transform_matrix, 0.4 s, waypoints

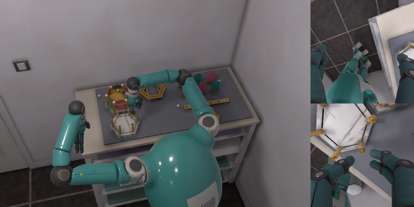R 461 -29 161, 3 -6 -100, 49 -87 7, 28, tips 0 -23 145, 12 22 147, -12 22 146. L 355 340 287, 0 1 -100, 73 -69 -1, 126, tips 0 75 145, 12 -74 147, -12 -74 147. Base. Camera -631 598 1682, 53 -37 -76, -56 -83 1
right matrix: 0.872 0.488 0.031 0.461 0.489 -0.870 -0.058 -0.029 -0.001 0.065 -0.998 0.161; gripper: 0.028; thumb: 0.000 -0.023 0.145; index: 0.012 0.022 0.147; middle: -0.012 0.022 0.146
left matrix: 0.687 0.726 -0.004 0.355 0.726 -0.687 0.006 0.340 0.002 -0.007 -1.000 0.287; gripper: 0.126; thumb: 0.000 0.075 0.145; index: 0.012 -0.074 0.147; middle: -0.012 -0.074 0.147
base: 0.000 0.000 0.000

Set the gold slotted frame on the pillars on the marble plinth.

right matrix: 0.872 0.489 0.031 0.461 0.490 -0.870 -0.058 -0.029 -0.001 0.066 -0.998 0.161; gripper: 0.085; thumb: 0.000 -0.057 0.150; index: 0.012 0.057 0.150; middle: -0.012 0.057 0.150
left matrix: 0.688 0.726 -0.003 0.355 0.726 -0.688 0.006 0.340 0.002 -0.006 -1.000 0.287
